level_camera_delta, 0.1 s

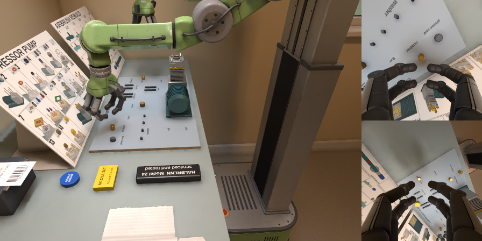R -158 269 1094, 0 100 0, 89 0 -45, 26, tips 18 -21 147, 18 21 147, -18 21 147, -18 -21 147. L -247 414 667, -9 99 7, -61 0 -79, 18, tips 18 17 130, 18 -17 131, -18 -17 131, -18 17 131. Base. Camera 1278, 0 55 84, 100 0 0

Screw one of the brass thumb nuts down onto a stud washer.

R500500500500500500500t500500499i500501500m500500500r500500500 L500510500500499501501t500501500i500500500m500500500r500500500
